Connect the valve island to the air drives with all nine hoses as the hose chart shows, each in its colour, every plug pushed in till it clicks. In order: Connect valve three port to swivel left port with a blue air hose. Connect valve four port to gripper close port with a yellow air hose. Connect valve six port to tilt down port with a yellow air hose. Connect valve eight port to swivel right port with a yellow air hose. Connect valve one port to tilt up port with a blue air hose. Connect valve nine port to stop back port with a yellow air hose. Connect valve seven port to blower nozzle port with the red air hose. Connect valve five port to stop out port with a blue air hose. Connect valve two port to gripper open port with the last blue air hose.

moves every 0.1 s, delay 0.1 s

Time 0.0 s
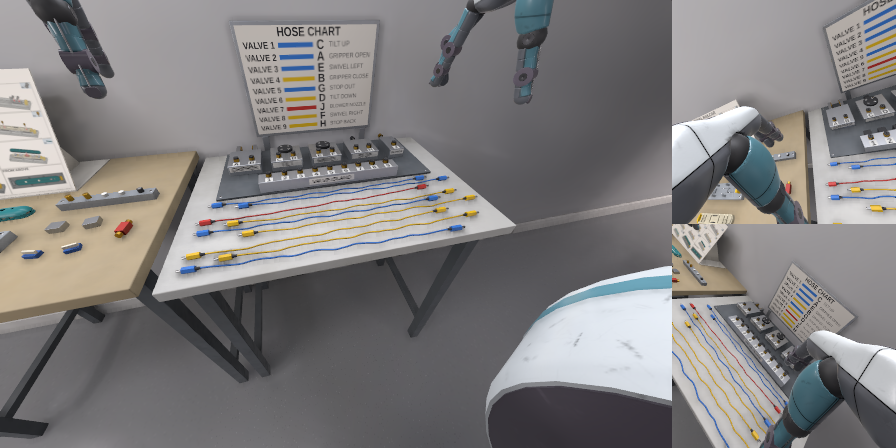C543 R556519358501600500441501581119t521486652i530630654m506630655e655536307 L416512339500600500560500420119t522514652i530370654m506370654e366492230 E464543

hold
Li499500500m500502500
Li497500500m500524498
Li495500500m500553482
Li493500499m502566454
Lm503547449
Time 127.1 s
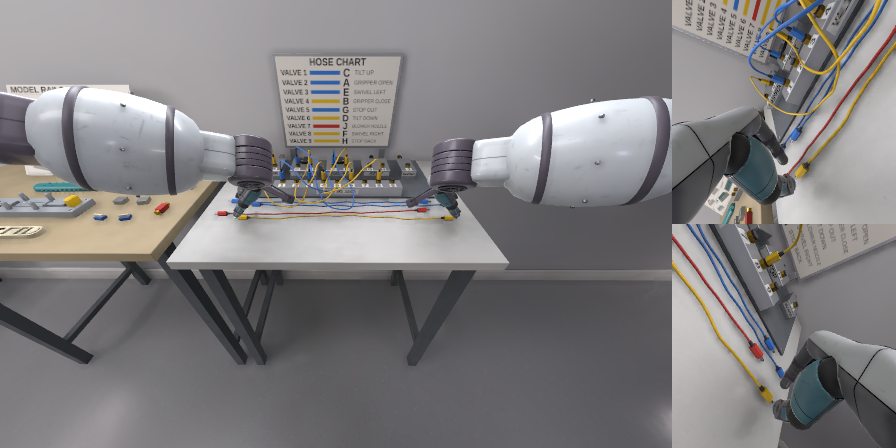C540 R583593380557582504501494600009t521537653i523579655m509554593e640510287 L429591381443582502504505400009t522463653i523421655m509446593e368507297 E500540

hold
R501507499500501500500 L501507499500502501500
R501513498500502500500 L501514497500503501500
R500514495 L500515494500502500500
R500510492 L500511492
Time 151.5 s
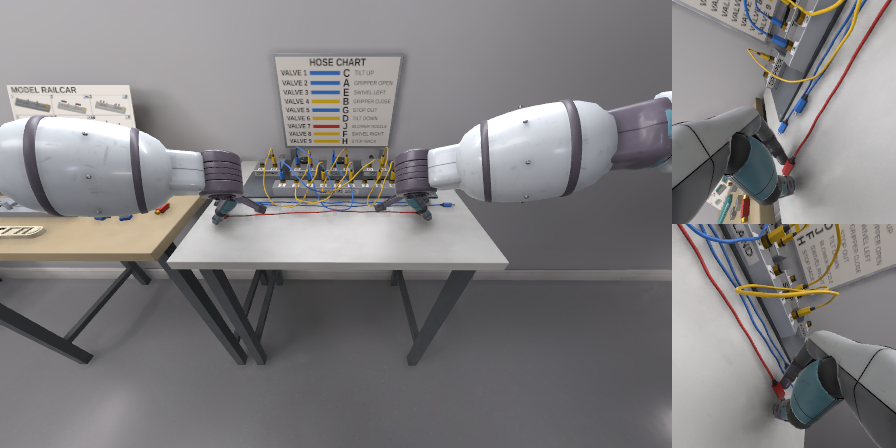C540 R567599385557582506499494600009t521538653i524578655m509555593e626508300 L412597381443582502504505400009t521463653i524421654m508446593e357516288 E500540

Ri500501500 L500502500
hold
Rt501503500i500497500 Lt501498500i500501500
Rt501504500i500495500 Lt501496500i500503500
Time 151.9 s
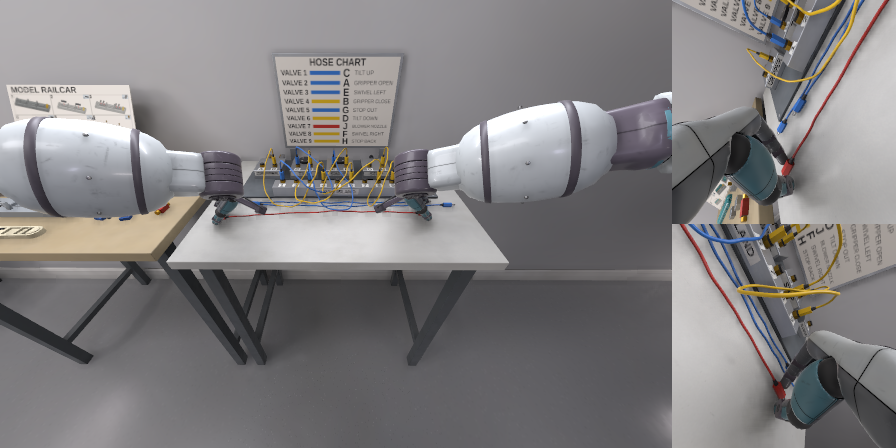C540 R567599385557582505499494600008t520538653i524579655m509555593e626508300 L412598380443582502504505400008t520462653i524421654m508446593e357516288 E500540

Rt501504500i500495500
Rt502504500i501495500 Lt501496500i500503500
Rt502504500i501494500 Lt501496500i500498500
Rt502504500i501494500
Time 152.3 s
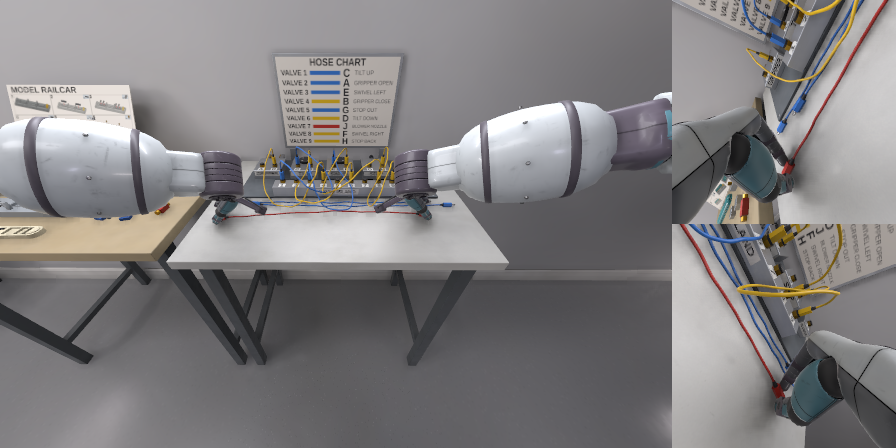C540 R567599385557582506499494600002t520542653i524574655m509555593e626508300 L412598380443582502504505400003t520459653i524424655m508446593e357516288 E500540

Rt501502500i500498499 Lt501496500
Rt501503499i501495498 Lt501496500
R501502500499500500500t501505498i501492497m500500496 Lt501496500i499498500
Lt501496500
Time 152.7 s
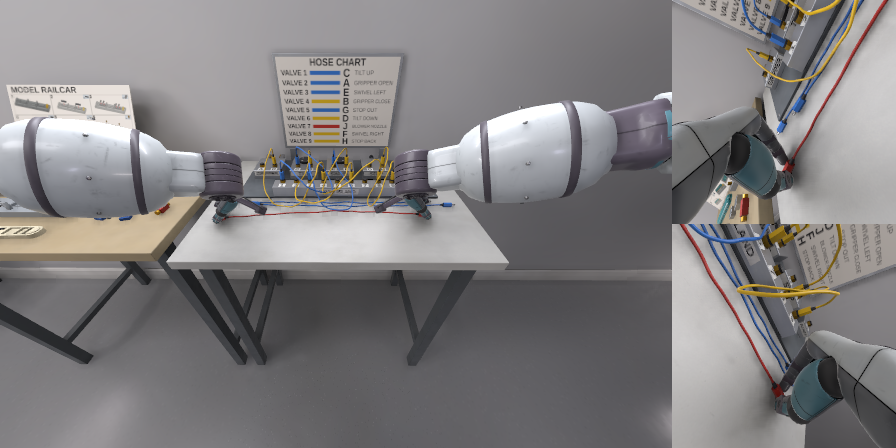C540 R567599385557582506499494600000t520544653i524572655m509555592e626508300 L412598380443582502504505400001t520455653i524422654m508446593e357516288 E500540

R500502500m500500496 Lt501496500
R500502500t501505499m500500496 Lt501496500i500498500
Lt502500500i500499500
Rm500500496 Lt502497499i501504500m500500498
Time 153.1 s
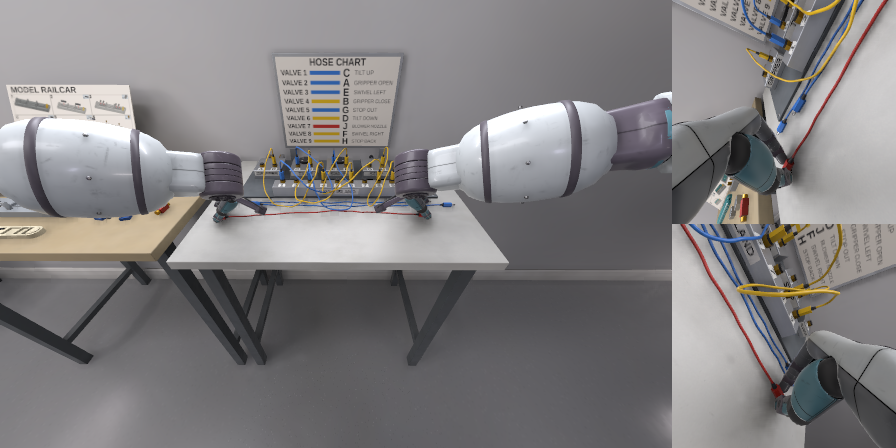C540 R567599385557582505499494600000t520544653i524571655m509555586e626508300 L412598380443582502504505400000t520451653i523420654m508446593e357516288 E500540

Lt502494498i501507499m500501496
Lt502495498
Lt501496499m500500496
Lm501500496
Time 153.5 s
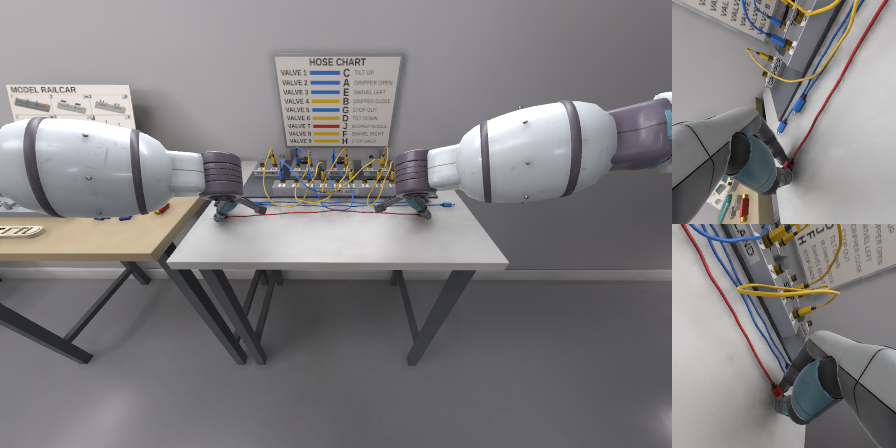C540 R567599385557582505499494600000t520544653i524571655m509555584e626508300 L412598380443582502504505400000t521450652i524422654m508446589e357516288 E500540

Lm501500496
Lm500500496
hold
R500502497i501494499m500500499 L500501497
